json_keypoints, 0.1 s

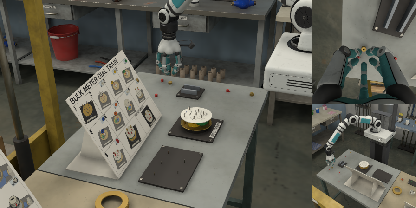R 654 -252 70, 0 0 -100, 63 77 0, 29, tips 0 -23 147, 21 -7 147, 13 18 147, -14 18 147, -22 -7 146. Base. Camera -23 1389 852, 37 -80 -47, -92 -40 -4
{"arm": {"points": [654.0, -252.3, 189.9, 638.2, -271.5, 69.9, 669.4, -233.2, 69.9], "thumb": [0.0, -22.9, 147.1], "index": [21.5, -6.7, 146.6], "middle": [13.3, 18.1, 146.6], "ring": [-13.5, 18.4, 146.6], "little": [-21.6, -7.2, 146.5]}, "base": [0.0, 0.0, 0.000]}

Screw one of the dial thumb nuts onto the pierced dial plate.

{"arm": {"points": [654.0, -251.9, 165.8, 637.9, -271.1, 45.8, 669.4, -232.6, 45.8], "index": [21.8, -6.8, 146.7], "middle": [13.6, 18.3, 146.8], "ring": [-13.7, 18.7, 146.7], "little": [-21.9, -7.4, 146.6]}, "base": [-0.1, 0.1, 0.000]}
